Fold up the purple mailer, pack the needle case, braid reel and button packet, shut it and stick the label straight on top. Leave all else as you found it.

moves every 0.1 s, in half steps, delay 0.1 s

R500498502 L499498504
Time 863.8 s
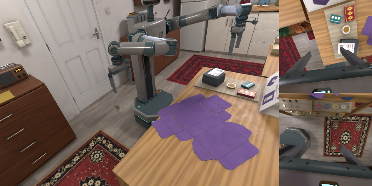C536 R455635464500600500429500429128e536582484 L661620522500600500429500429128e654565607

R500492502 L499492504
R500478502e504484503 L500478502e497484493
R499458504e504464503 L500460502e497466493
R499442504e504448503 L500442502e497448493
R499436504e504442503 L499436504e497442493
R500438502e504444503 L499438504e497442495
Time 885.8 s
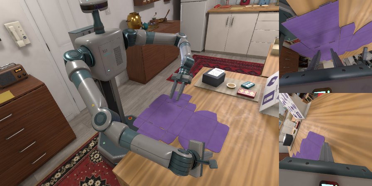C536 R561668351562564545476570433000e446615366 L536662449454568443570489430042e570601569

L468526496501482525500
hold
hold
L494502499500498502500
hold
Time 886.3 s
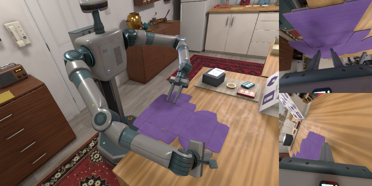C536 R561668351562564545476570433000e446615366 L532666449451561438578499437042e568606571

hold
L498516500
L498528500500500498500
L496528501496500491500
L496516501487500483500
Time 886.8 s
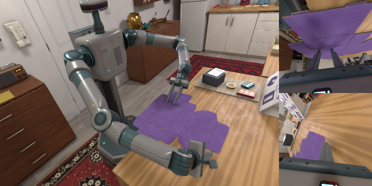C536 R561668351562564545476570433000e446615366 L532668449451561438578500438042e568607571

L494506501482500478500
L493506503481500474500
L493508503481500474500
L492508500481500474500
L494508501485500481500
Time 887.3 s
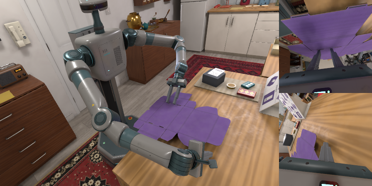C536 R561668351562564545476570433000e446615366 L532669449460560431577481439042e566608575

hold
L496508499
L496508497501500496500
hold
hold
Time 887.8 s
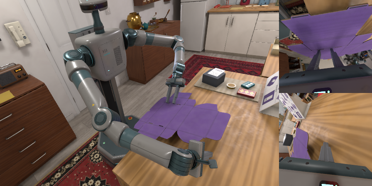C536 R561668351562564545476570433000e446615366 L532669449463558427575473440042e565608578

L496508499
R506500511
R518500532
R528502553
R536502564e519508516
R531500557502500498500e522504514 L498510498507500504500
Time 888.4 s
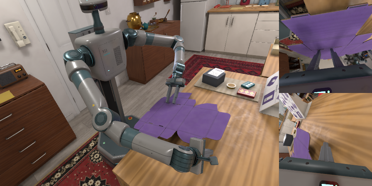C536 R563668355562564545476570433000e447616366 L531669449463558428575473440042e565608578

R521498537 L498514498517500516500
R511500516 L500518498525500527500
R506502501 L500522498530500533500e507502473
R500480500 L500524498527500530500
R491438504 L498522500521500518500
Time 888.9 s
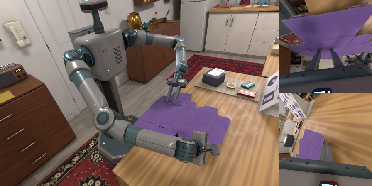C536 R568668363563563545476571434000e448617368 L532669449456560433577488438042e566608574

R479398512
R469376520
R460372529e450454455
R452374535e449452457
R444378544504498503500e453448460
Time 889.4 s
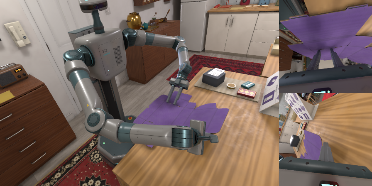C536 R564650365563564544476571433000e440612361 L532669449451560437578499437042e567608572

R435388552507498505500
R425396559508498510500
R418408565510498510500
R411416570510498512500
R406424573512498511500
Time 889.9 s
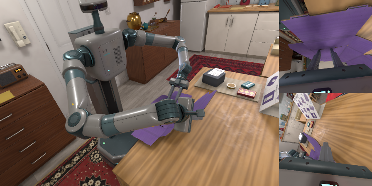C536 R552628375561565546473571435000e427603352 L532669449451560437578498437042e567608572

R401436578512498513500e453466480
R396450581512498511500e451470482
R393464585512498513500
R391478586512498513500
R389490588512498513500
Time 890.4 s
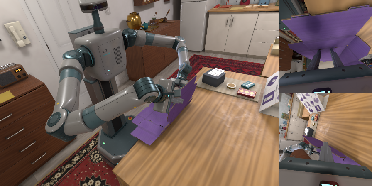C536 R533615391556566550467573440000e412598347 L532669449451560437578499437042e567608572

R389500588512498513500
R389512588512498513500 L495522503
R391526586513498515500
R393542585512498513500
R396554581508498510500e455512503
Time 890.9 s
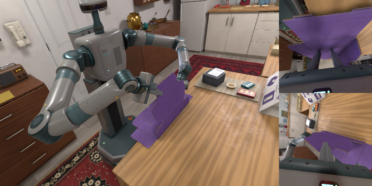C536 R513614406551567554462574445000e398598346 L532669449450560437578499437042e567608571

R401566578e452516505
R406576573504498503500
R423568560
R450546537
R475522515
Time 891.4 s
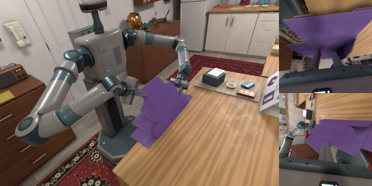C536 R492627423547567557458574448000e383601347 L532669449450560437578499437042e567608571

R491510504
hold
hold
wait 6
R499504496
hold
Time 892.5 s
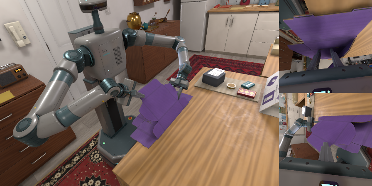C536 R489630426547567558458574448000e381602348 L532669449450560437578499437042e567608571

hold
hold
R525476474
R554450452
R581432430498500498500
R593434423497500495500
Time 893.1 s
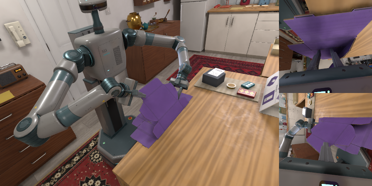C536 R492627423547567558458575448000e383601347 L532669449450560437578500437042e567608571

R598440418493500493500
R603448414492500490500
R605464411490500490500e602482500
R608482409490500488500e599484503
R610496408490500488500e596490507
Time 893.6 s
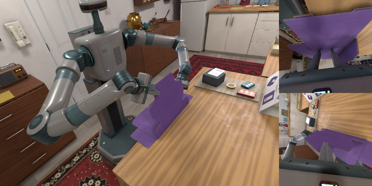C536 R512615407549567556462574445000e399598346 L532669449450560437578500437042e567608571

R610506408489502486500e595502513
R610520408489502486500e595508517
R608536409488502487500e594512521
R603552412488502487500e589518524
R600564416488502487500e591518526
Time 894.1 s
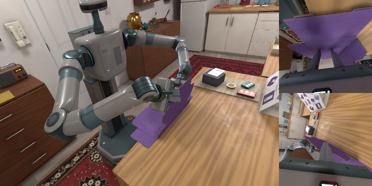C536 R534616389555566552468574440000e415598348 L532669449450560438578500437042e567608571

R593574421488502487500
R584582427490502488500
R558578432490502490500
R532568433
R493554423493502495500
